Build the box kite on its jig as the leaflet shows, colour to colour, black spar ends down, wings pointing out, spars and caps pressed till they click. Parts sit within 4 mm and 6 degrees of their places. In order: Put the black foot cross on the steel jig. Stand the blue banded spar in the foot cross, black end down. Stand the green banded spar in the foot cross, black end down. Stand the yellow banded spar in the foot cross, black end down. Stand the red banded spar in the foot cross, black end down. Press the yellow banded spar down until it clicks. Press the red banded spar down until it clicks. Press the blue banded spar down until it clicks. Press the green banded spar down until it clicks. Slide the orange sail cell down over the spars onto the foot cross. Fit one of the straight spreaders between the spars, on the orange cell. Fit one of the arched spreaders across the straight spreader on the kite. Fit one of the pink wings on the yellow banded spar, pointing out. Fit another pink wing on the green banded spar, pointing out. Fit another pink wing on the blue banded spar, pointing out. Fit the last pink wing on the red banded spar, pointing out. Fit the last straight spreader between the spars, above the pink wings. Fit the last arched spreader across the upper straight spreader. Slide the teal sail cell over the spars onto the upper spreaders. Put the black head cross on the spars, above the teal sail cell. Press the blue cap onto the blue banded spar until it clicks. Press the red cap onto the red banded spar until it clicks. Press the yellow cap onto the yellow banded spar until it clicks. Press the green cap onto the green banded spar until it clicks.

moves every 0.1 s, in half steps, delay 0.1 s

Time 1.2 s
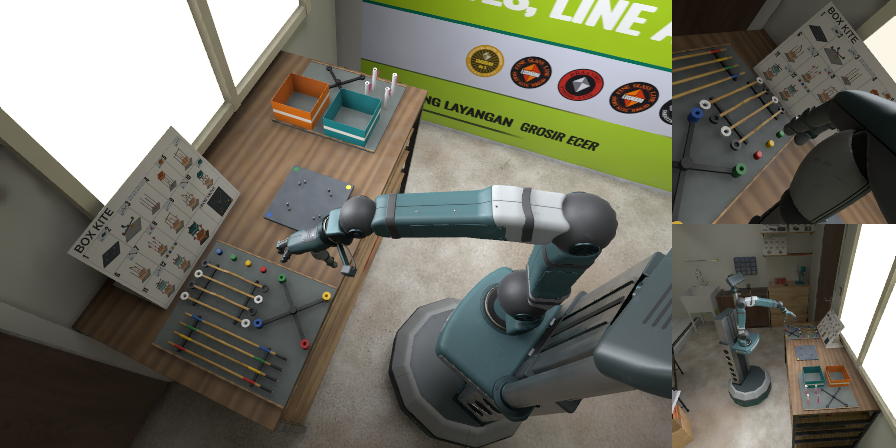C561 R477707339500600500401500515096t515488623i521606624m504606625e592638325

hold
R500498500
R500490500e500490500
R500478500e500478500
R500468500e500466500
R500460500e500460500
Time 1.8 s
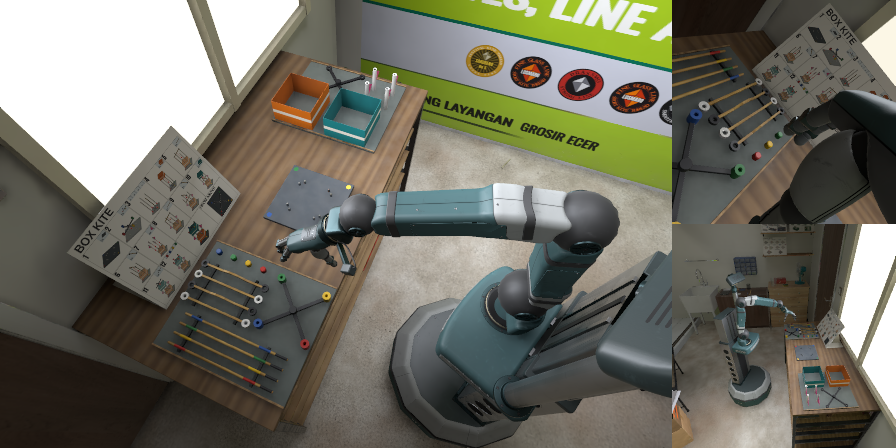C561 R477705339500600500401500515096t515488623i521606624m504606625e592636325

R500452500e501456499
R500446500e503456500
R500450500e503456500
R500452500e500456500
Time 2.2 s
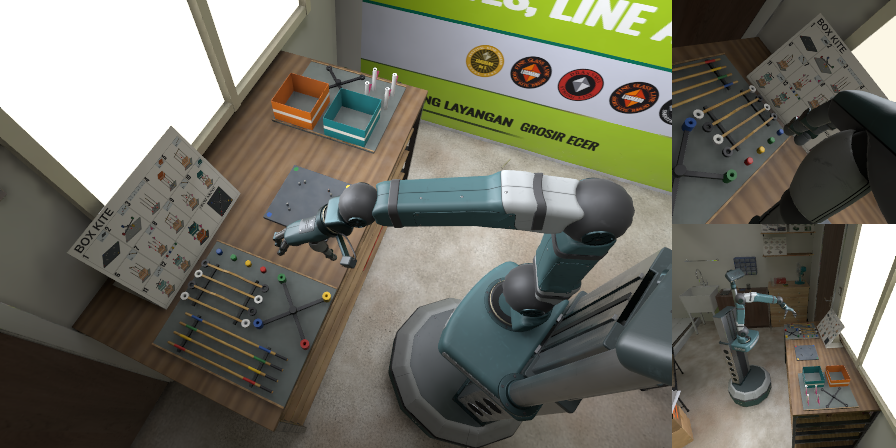C561 R477695339500600500401500515096t515488623i521606624m504606625e593628325

R500456500e500456500
R501458501e500456500
R501460501e500456500
R500456500e500456500
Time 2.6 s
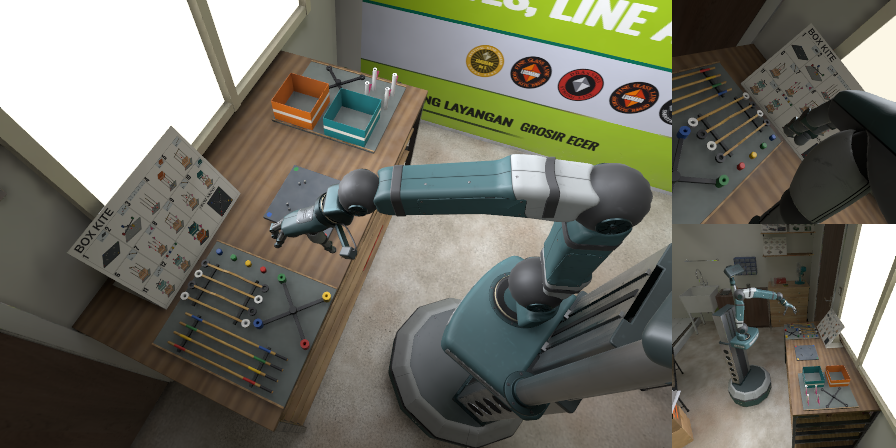C561 R477685339500600500401500515096t515488623i521606624m504606625e593618325

R500454500e500456500
R500456500e500456500
R500458500e500456500
R500458500e500456500
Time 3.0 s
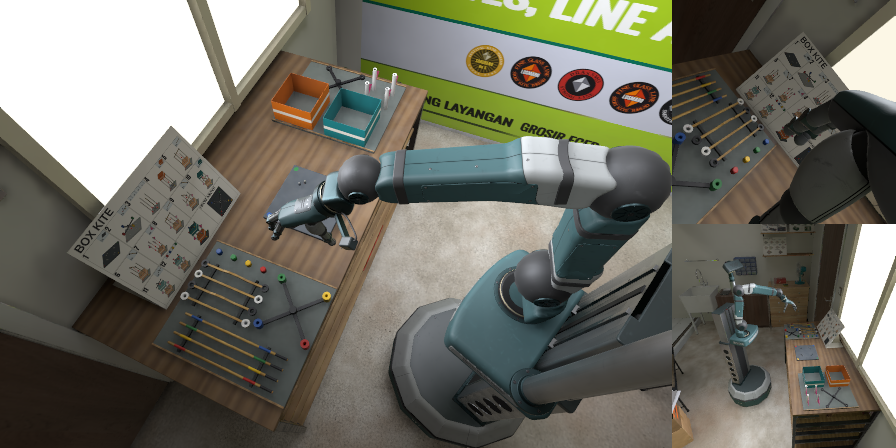C561 R477676339500600500401500515096t515488623i521606624m504606625e593609325

R500456500e500456500
R500456500e500456500
R500456500e500456500
R500456500e500456500
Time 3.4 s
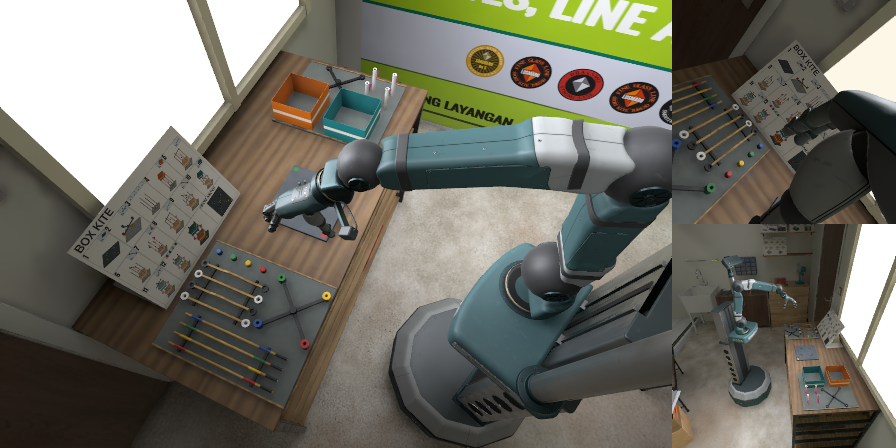C561 R477667339500600500401500515096t515488623i521606624m504606625e593600325

R500456500e500456500
R500456500e500456500
R500458500e500456500
R500462500e500456500
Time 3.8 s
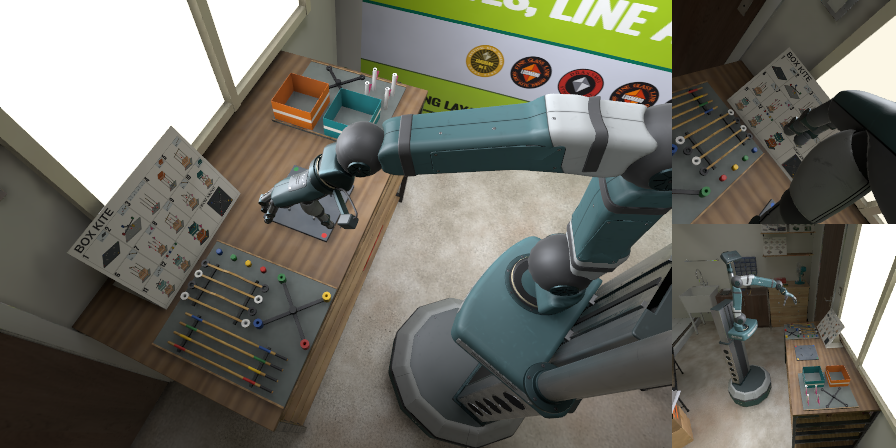C561 R477658339500600500401500515096t515488623i521606624m504606625e593591325

R501472501e497460500
R501484501e499476501
R500494500
hold
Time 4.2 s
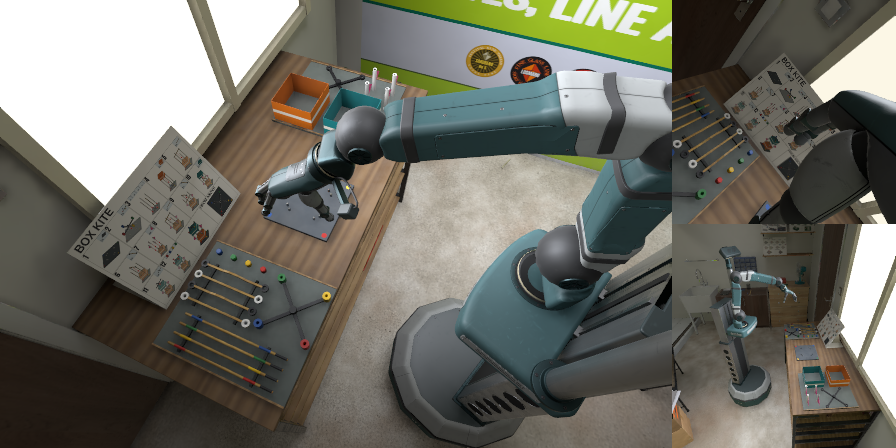C561 R477652339500600500401500515096t515488623i521606624m504606625e592583325

hold
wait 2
Ri499500500m500490500
Ri497500500m500466493
Ri495500500m501445471
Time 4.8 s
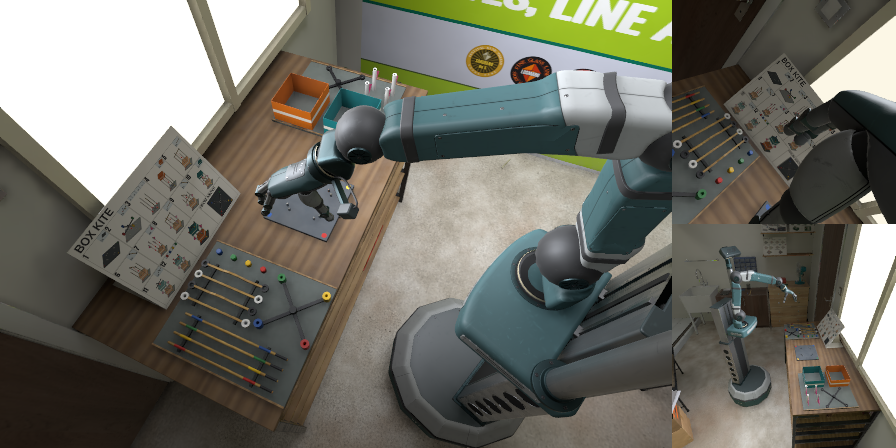C561 R477652339500600500401500515096t515488623i521606624m504606625e592583325

Ri495500500m502450457
Rm502471460
hold
hold
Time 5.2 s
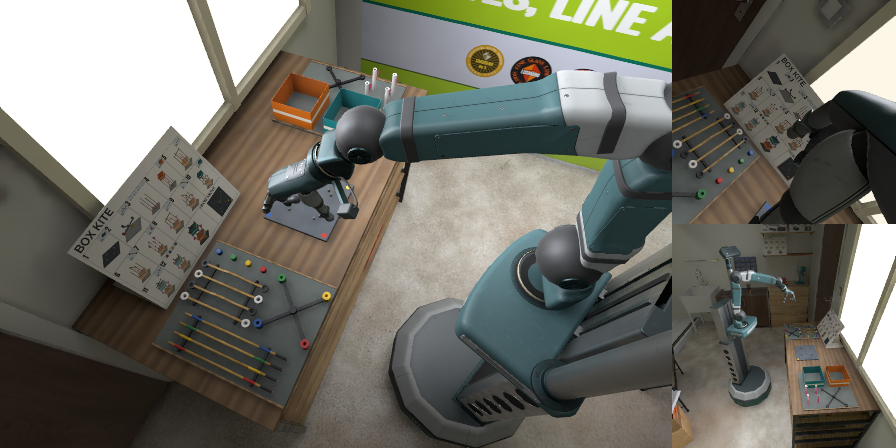C561 R477652339500600500401500515073t515488623i516605624m506546586e592583325

Rm500499495
R501500501t500502501i500496501m500500496
R512508517500504500500t500511502i500483502
R528518537500508500500t500512501
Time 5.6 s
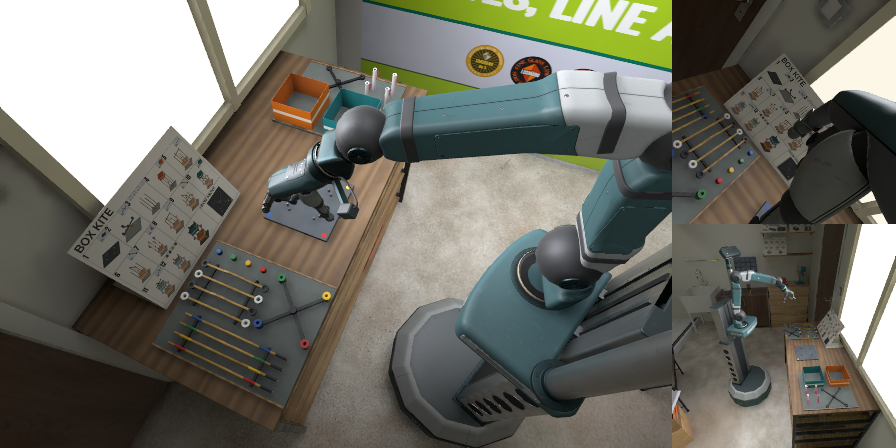C561 R477652339500600500401500515072t515488623i515605624m506543576e592583325

R548528560503514500500t500513501i500487501
R564538581503518500500i500490500
R574544593503522500500i500490500
R579548600503526500500t500502498i500491499
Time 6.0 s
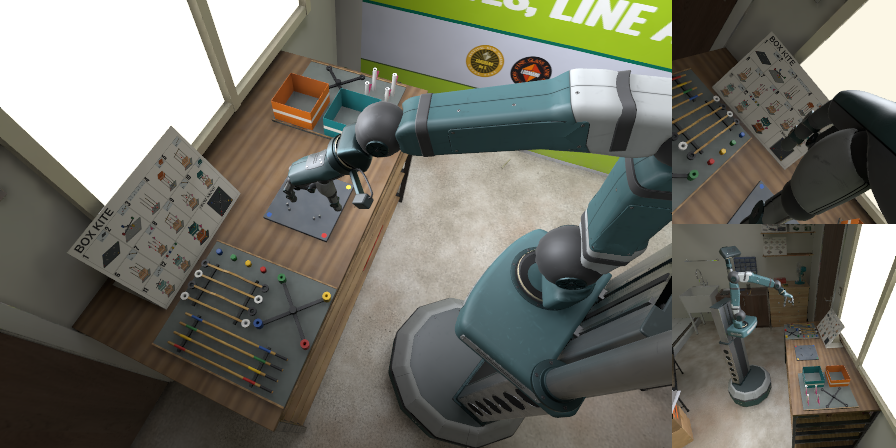C561 R486657350500600501403500524047t515503626i515587626m506544574e598582324

R582548603504526498500t500507499i500489499
R585548603503526497500t500509500i500495500
R589548601503528497500t500511500i500496500
R592550598504530498500t500511500i500497500
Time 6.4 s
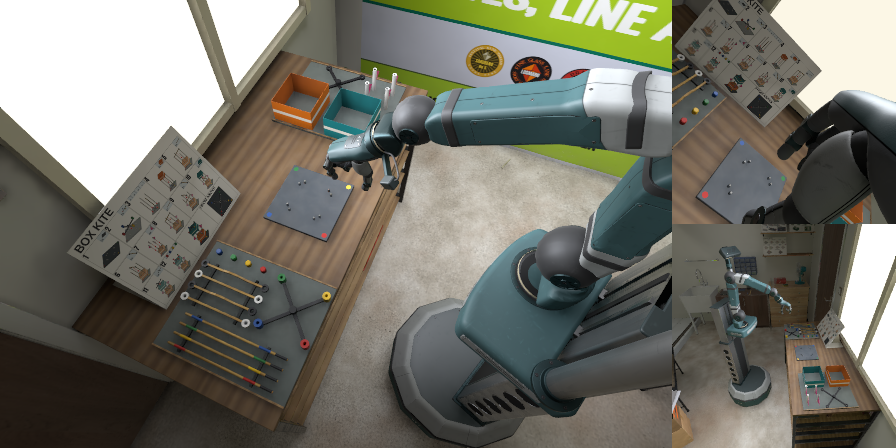C561 R502667369501600502409500542035t515509625i515574625m506544574e603582323

R594550595504530498500t500510500
R600550592503530497500t500503499i500494499
R603552589504530496500i499500500
R607552585504530496500t500505499i500495499
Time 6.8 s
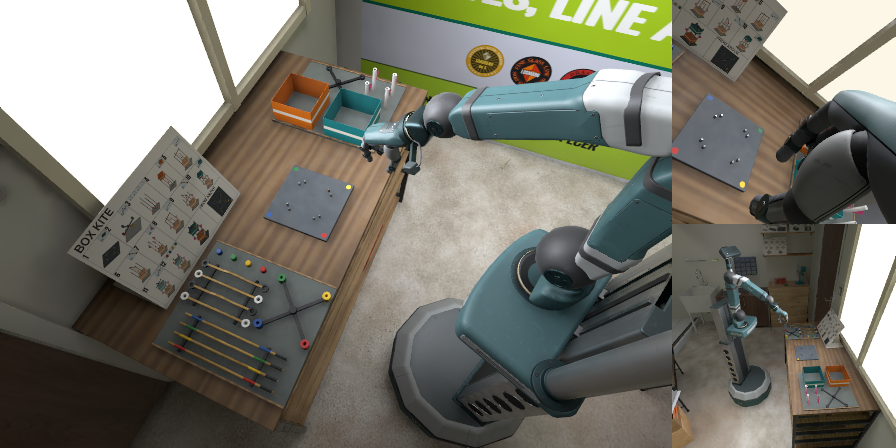C561 R521678387502600503420500560023t515520625i516571625m506544574e604582322

R609550579504530498500t501517497i502486497m500500497
R613550575504532498500t500500501i500501500m500500501
R617552570503532497500t499498501i499505501m500500501
R620554565503532494500
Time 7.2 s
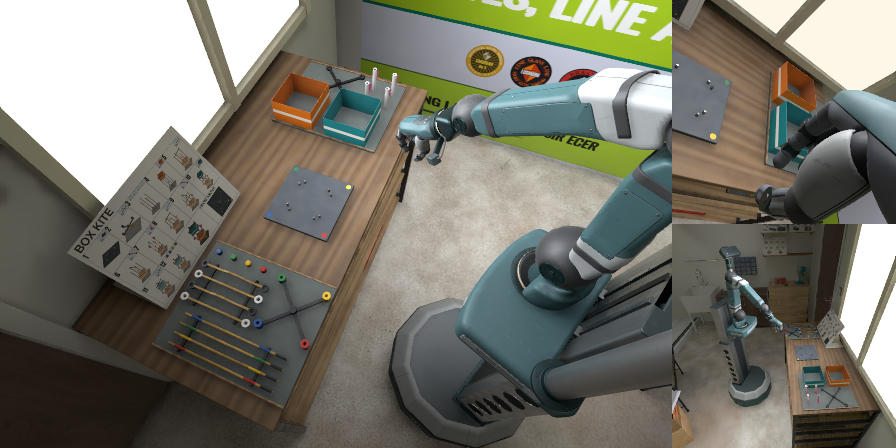C561 R539687401504600505433499574010t516528623i516563623m506544573e602582324

R622554556503532494500t500498500
R626552549504532496500
R629552543504532496500
R632554537501534496500
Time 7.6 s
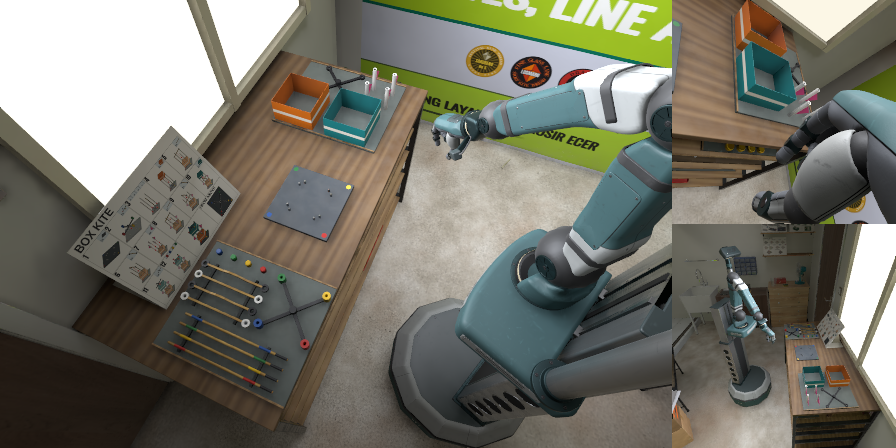C561 R565700413507600504454500589020t515522624i515571625m506544575e599583331

R631554529501534496500
R632554522503532494500
R634552515503532494500
R636554509501532496500
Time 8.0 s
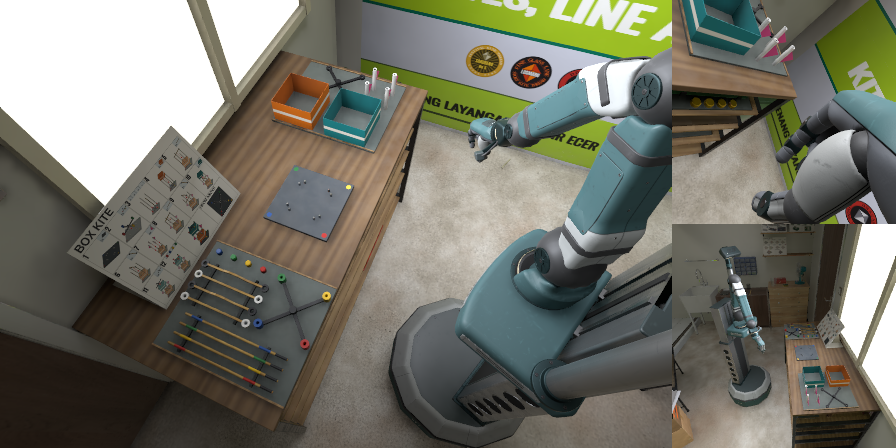C561 R590711419510599503476500597020t515522624i515571625m506544575e600585342

R636554500501532496500
R636554495500532494500
R635552489500532494500
R635552483500532494500
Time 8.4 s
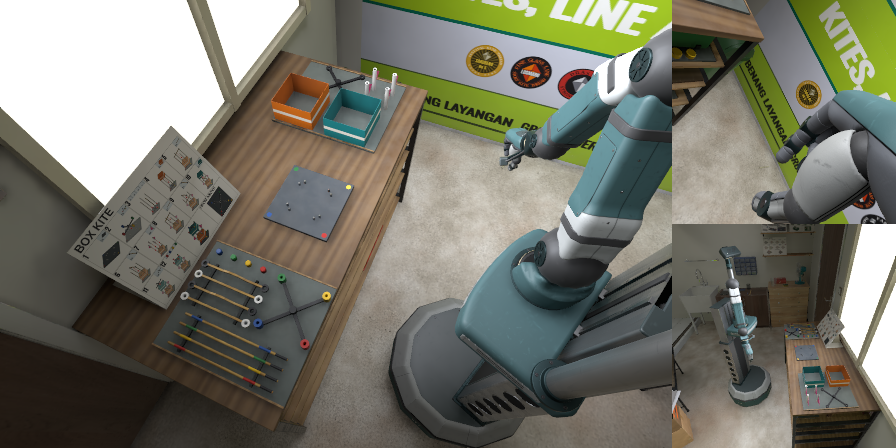C561 R612720420512599501496500600020t515522624i515571625m506544575e608589355

R634552479501532496500
R632554475501532496500
R632554472500532494500
R632552469498530496500
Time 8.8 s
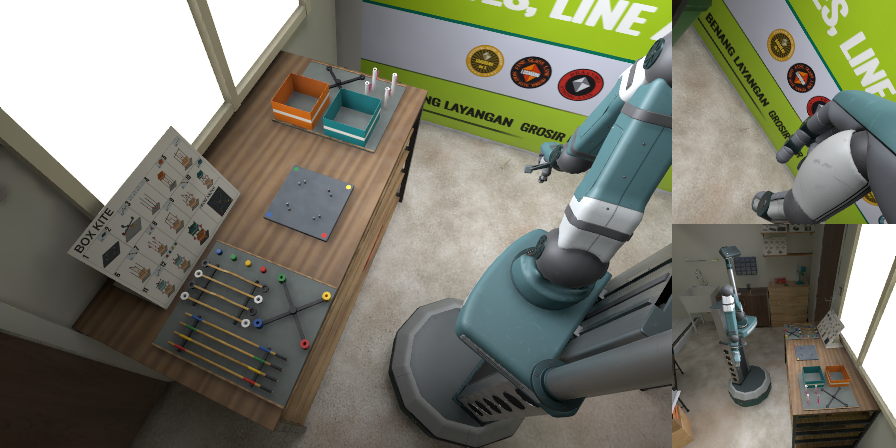C561 R642733416514599497522500598020t515522624i515571625m506544575e621596365

R626548467498528496500
R616546466498524496500
R594538472498520496500
R569526479500514497500
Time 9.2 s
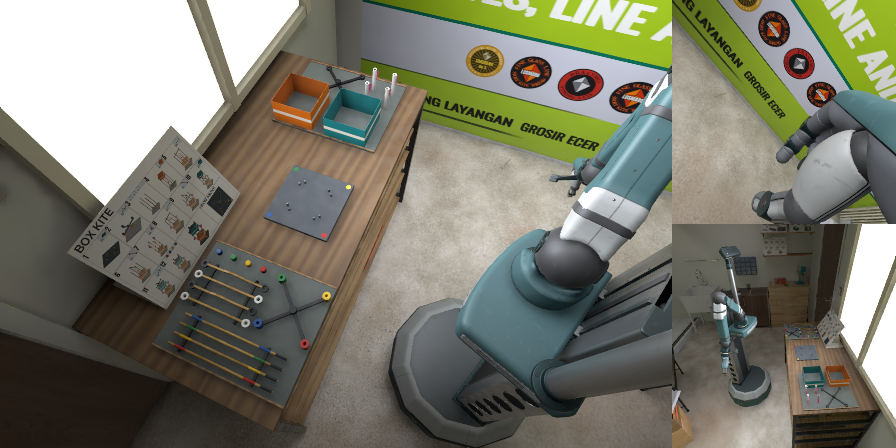C561 R663742411515599493539500592020t515522624i515571625m506544575e637605369

R540514486500508497500
R518506492
hold
hold
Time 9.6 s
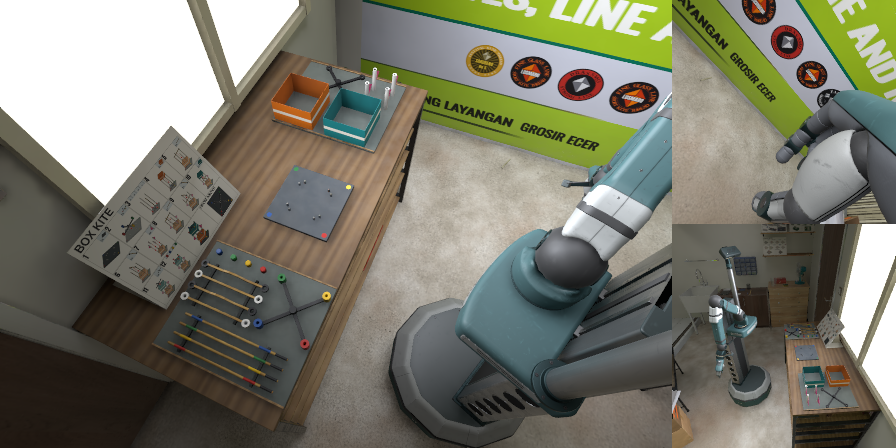C561 R675747407516598491547500588020t515522624i515571625m506544575e643609369

hold
B500500503
B500500510
B499500520
B499500530
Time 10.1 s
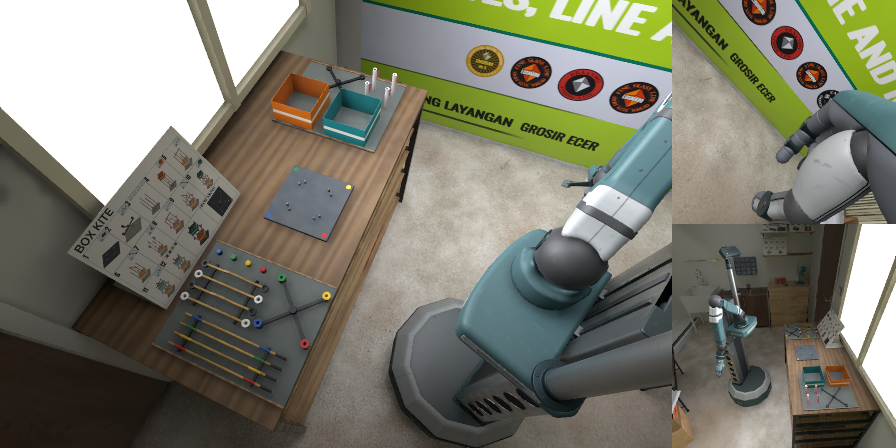C561 R674747408516598492546500589020t515522624i515571625m506544575e643609369

B498500540
R499500501 B498500548
B498500556
B498500563
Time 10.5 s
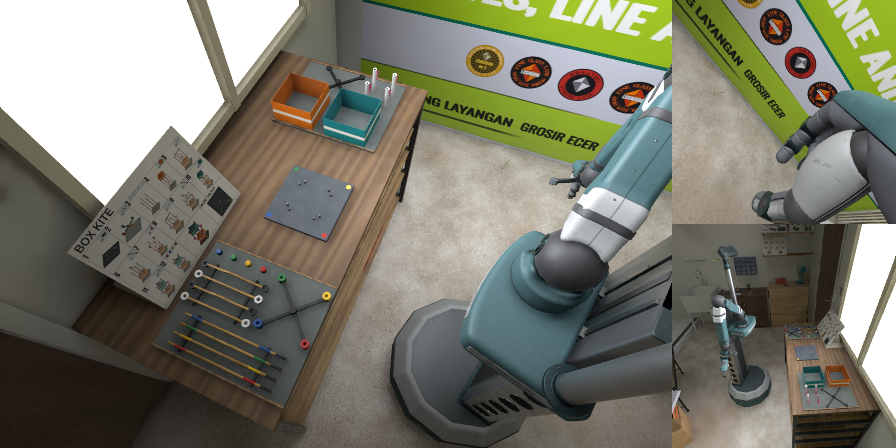C561 R664747414517598493536500593020t515522624i515571625m506544575e637609372

R497500500 B497500569
B497500574
B497500579
B496500582
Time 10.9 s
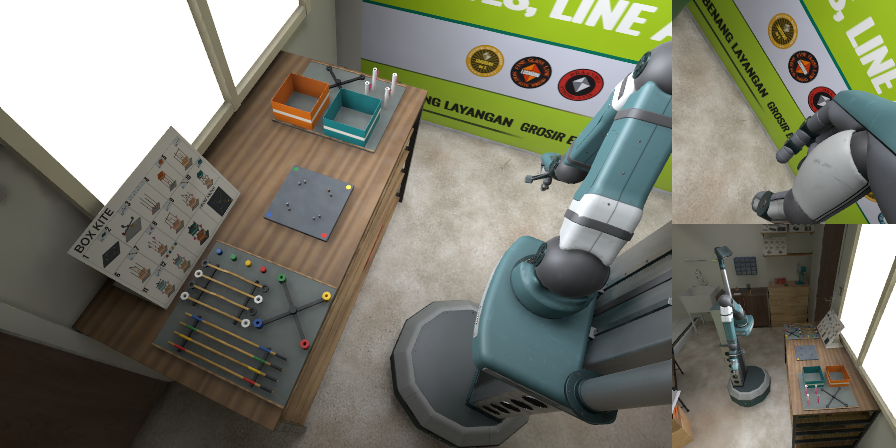C561 R644747421518598497517500599020t515522624i515571625m506544575e626609375

B496500584
B496500584
B497500584
B497500583
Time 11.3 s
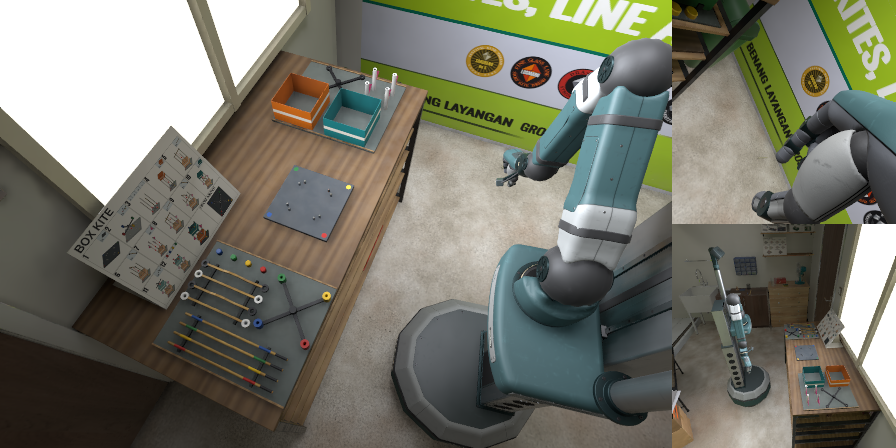C561 R622747424518598501496500600020t515522624i515571625m506544575e612609375

B497500580
B497500576
B497500571
B497500566
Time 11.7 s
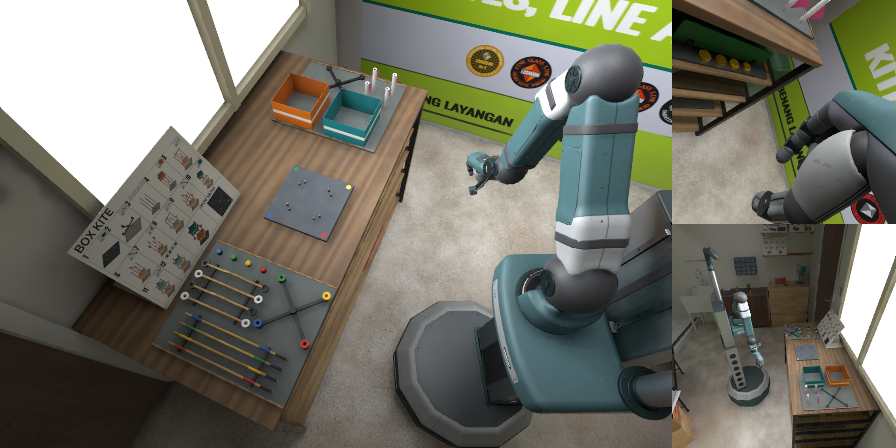C561 R596747422517598505473500596020t515522624i515571625m506544575e598609372

B497500558
B498500551
R500500500 B498500542
B499500534
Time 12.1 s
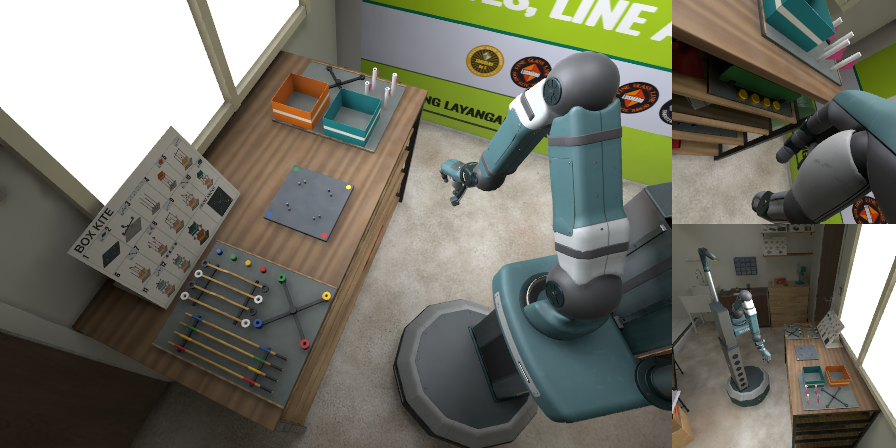C561 R576747416516598508454500589020t515522624i515571625m506544575e589609368

B499500524
R500500500 B499500514
R502500502 B501500507
B507500509
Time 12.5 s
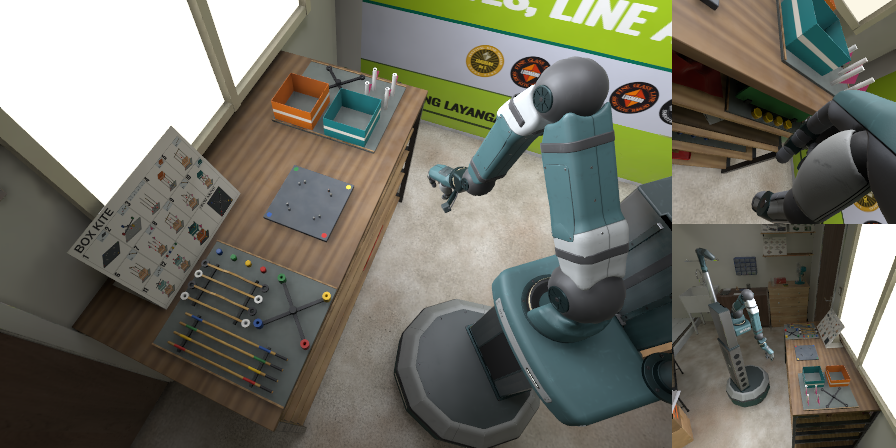C561 R568747412515598510447500585020t515522624i515571625m506544575e585609366

R498500500 B517500520
B529501535
B539502548
R497500497 B548502558
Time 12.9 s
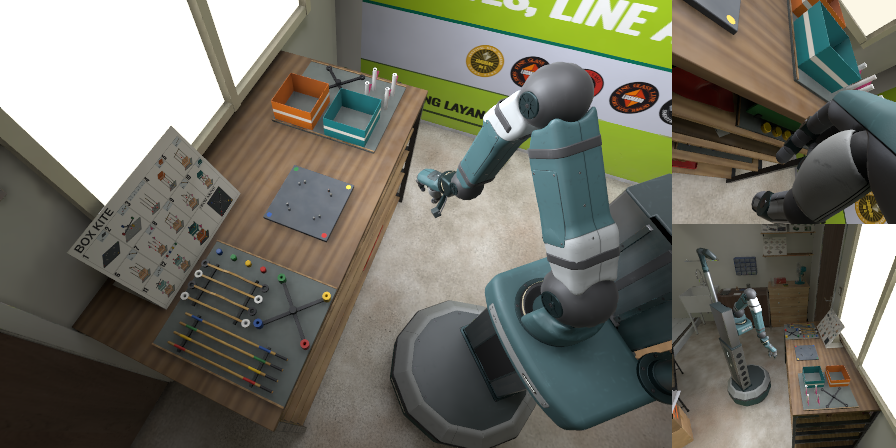C561 R556747407515598510442500582020t515522624i515571625m506544575e576609362

B554503565
B559504573
B562504577
B564504576
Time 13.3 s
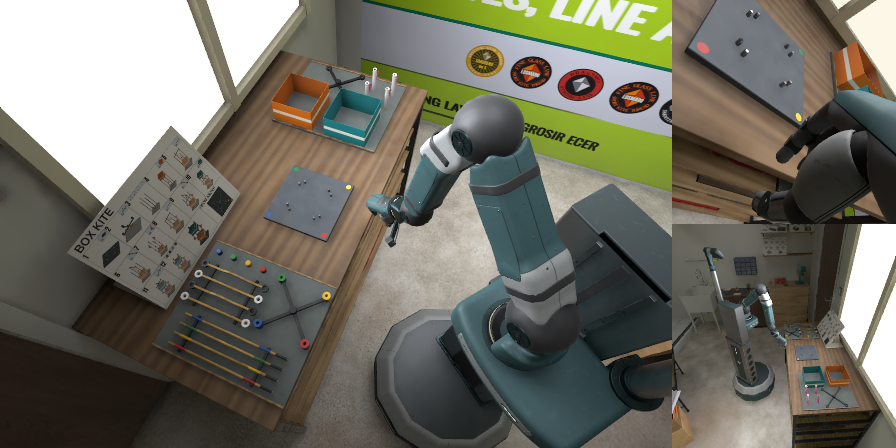C561 R519747385512598513428500569020t515522624i515571625m506544575e547609344

B562504576
B558504572
B552503565
B545503555
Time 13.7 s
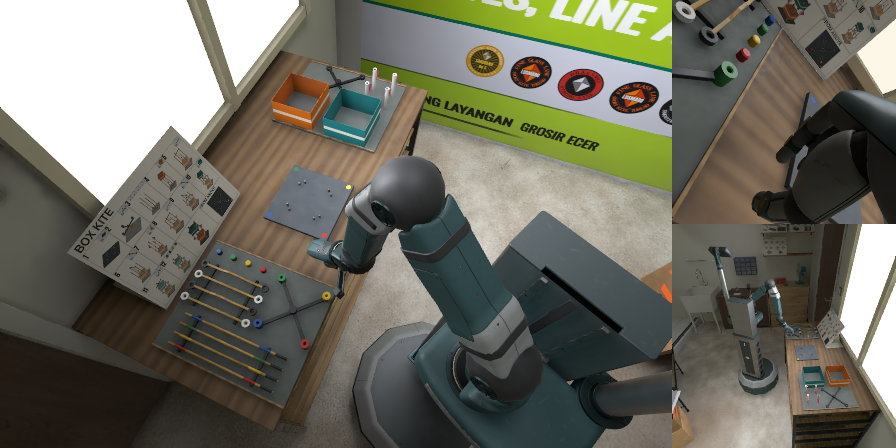C561 R481747351509598515414500552020t515522624i515571625m506544575e518609317

B536502544
B526501531
R501500501 B515501516
hold
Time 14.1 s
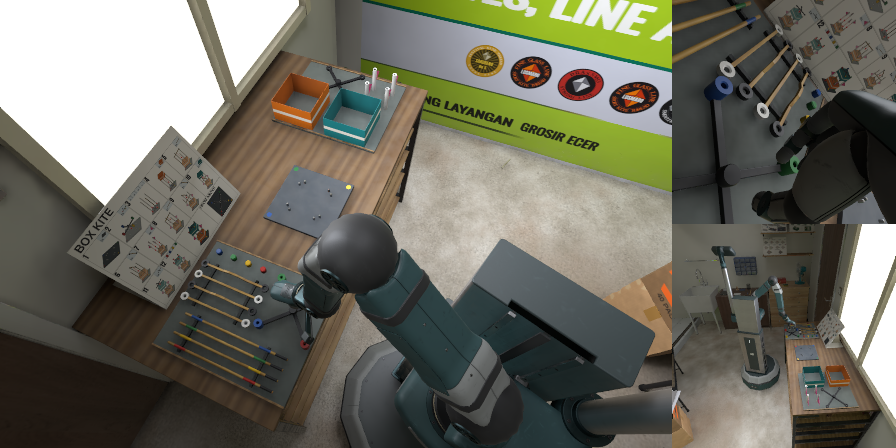C561 R462747327507598517408500540020t515522624i515571625m506544575e503609298

R500500503
hold
hold
hold
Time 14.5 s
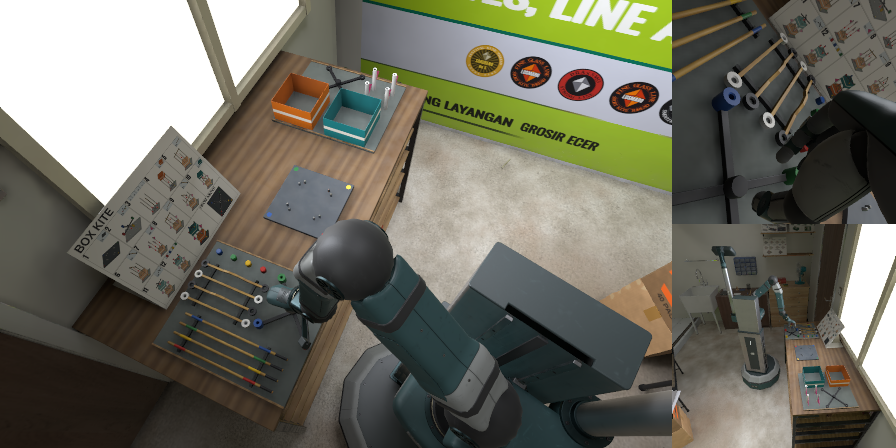C561 R461747325507598517408500539020t515522624i515571625m506544575e502609297

hold
hold
B500500500 E493502
E472509
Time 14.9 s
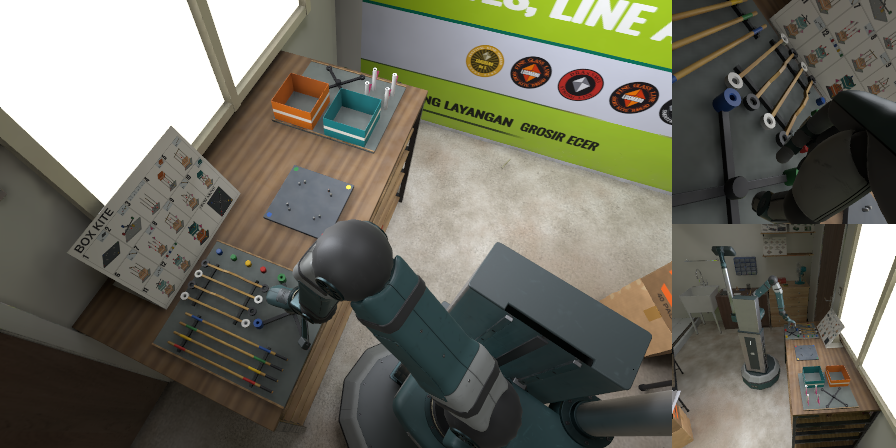C561 R461747325507598517408500539020t515522624i515571625m506544575e502609297

E439519
E404530
E380538
E371540
